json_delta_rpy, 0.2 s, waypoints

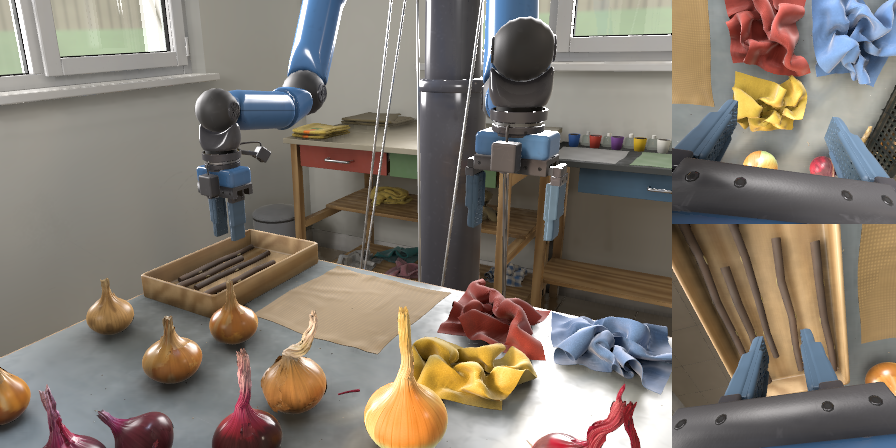R 562 -116 108, 0 0 -100, 1 100 0, 36. L 530 409 202, 0 0 -100, 0 100 0, 94. Base. Camera 1263 676 452, -75 -58 -31, -60 80 -3

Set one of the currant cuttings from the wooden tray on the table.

{"right": {"position": {"x": -2.4, "y": 7.0, "z": -5.3}, "rotation": {"roll": 0.1, "pitch": -0.1, "yaw": 0.0}}, "left": {"position": {"x": 0.4, "y": 11.1, "z": 0.6}, "rotation": {"roll": 0.2, "pitch": -0.1, "yaw": 0.0}}}
